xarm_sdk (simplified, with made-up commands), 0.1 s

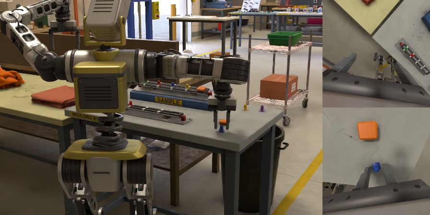R 148 -439 24, 0 0 -100, -15 -99 0, 36. L 449 275 313, 0 0 -100, 0 -100 0, 110. Base. Camera -1485 -315 569, 96 7 -27, 7 -100 -2
right.set_servo_cartesian([147.9, -439.4, 24.2, -179.7, 0.2, -8.8])
right.set_gripper_position(277)
left.set_servo_cartesian([448.5, 274.8, 312.6, 180.0, 0.0, 0.0])
left.set_gripper_position(850)
base.move(0.0, 0.0, 0.0)

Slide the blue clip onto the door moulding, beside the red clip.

right.set_servo_cartesian([147.9, -439.5, 24.5, -179.8, 0.1, -8.9])
right.set_gripper_position(0)
left.set_servo_cartesian([448.8, 274.5, 312.4, 180.0, 0.0, 0.0])
base.move(0.0, 0.1, 0.0)
